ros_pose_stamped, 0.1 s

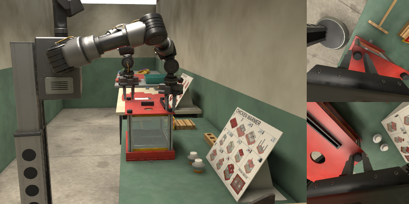R 555 -150 260, -1 0 -100, 80 -60 0, 24. L 397 193 260, 1 2 -100, 99 13 1, 36. Base. Camera 172 -1459 566, 22 96 -20, 98 -22 0
right_pose: {position: {x: 0.5549, y: -0.1501, z: 0.2602}, orientation: {x: 0.896, y: 0.445, z: -0.004, w: 0.001}}
right_gripper: {position: 0.0244}
left_pose: {position: {x: 0.3973, y: 0.1930, z: 0.2602}, orientation: {x: -0.658, y: -0.753, z: -0.011, w: 0.005}}
left_gripper: {position: 0.0358}
base: {forward: 0.0000, left: 0.0000, turn_left: 0.000}

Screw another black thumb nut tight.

right_pose: {position: {x: 0.5551, y: -0.1499, z: 0.2598}, orientation: {x: 0.895, y: 0.445, z: -0.003, w: -0.001}}
right_gripper: {position: 0.0015}
left_pose: {position: {x: 0.3971, y: 0.1920, z: 0.2600}, orientation: {x: -0.658, y: -0.753, z: 0.000, w: 0.001}}
